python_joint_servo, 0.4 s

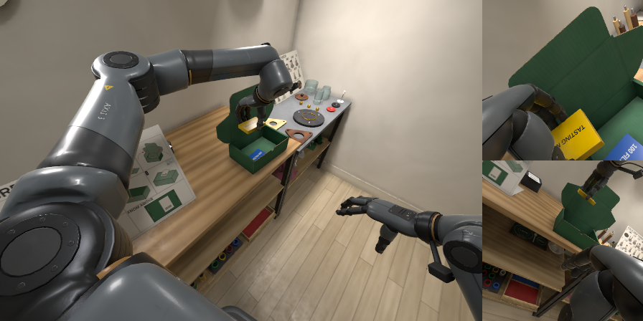R joints 6 40 -12 133 62 -77 -16, 470 -137 926, 5 13 -99, 50 85 14, 96, tips 17 -13 122, 29 106 123, 6 107 125, -18 108 121. L joints 91 60 -86 74 -114 92 -82, 661 286 1018, 1 2 -100, -39 -92 -2, 50, tips 16 -10 123, 26 -77 125, 6 -76 125, -15 -76 121. Torso joints 644. Base. Head 29 45. Camera 123 38 1401, 62 34 -71, 48 -88 0
right.servo_j([0.107, 0.703, -0.203, 2.317, 1.089, -1.338, -0.278])
right.gripper.move(0.096)
right.move_thumb(0.017, -0.013, 0.122)
right.move_index(0.029, 0.106, 0.123)
right.move_middle(0.006, 0.107, 0.125)
right.move_ring(-0.018, 0.108, 0.121)
left.servo_j([1.585, 1.056, -1.493, 1.291, -1.986, 1.598, -1.423])
left.gripper.move(0.050)
left.move_thumb(0.016, -0.010, 0.123)
left.move_index(0.026, -0.077, 0.125)
left.move_middle(0.006, -0.076, 0.125)
left.move_ring(-0.015, -0.076, 0.121)
torso.move(0.644)
base.move(0.000, 0.000, 0.000)
head.move(0.500, 0.781)

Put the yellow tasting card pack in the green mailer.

right.servo_j([0.105, 0.703, -0.203, 2.320, 1.089, -1.338, -0.278])
right.move_middle(0.006, 0.107, 0.124)
right.move_ring(-0.018, 0.107, 0.121)
left.servo_j([1.450, 0.780, -1.525, 0.922, -2.035, 1.511, -1.308])
left.gripper.move(0.036)
left.move_thumb(0.018, -0.036, 0.119)
left.move_index(0.025, -0.063, 0.122)
left.move_middle(0.006, -0.069, 0.123)
left.move_ring(-0.015, -0.073, 0.120)
